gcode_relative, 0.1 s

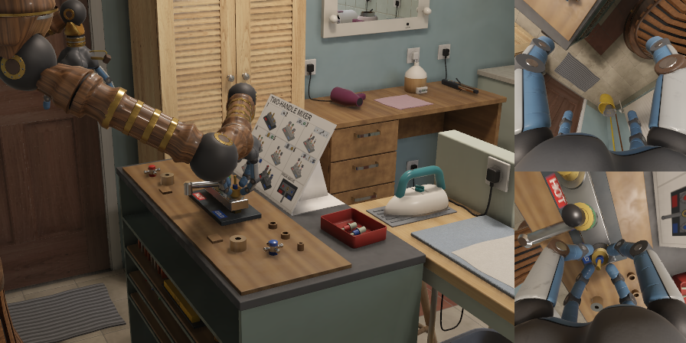R 661 -27 110, 0 20 -98, 45 -88 -18, 41, tips 0 -31 179, 30 0 179, 0 29 179, -30 0 178. L 343 487 283, 0 0 -100, 0 -100 0, 195, tips 0 110 179, 110 0 179, 0 -110 179, -110 0 179. Base. Camera -133 -1830 884, 40 85 -35, 90 -43 -1

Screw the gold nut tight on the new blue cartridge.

T1 G91 G1 X-0.9 Y-0.3 Z0.3 A-0.1 B-1.7 C9.4 S41.5
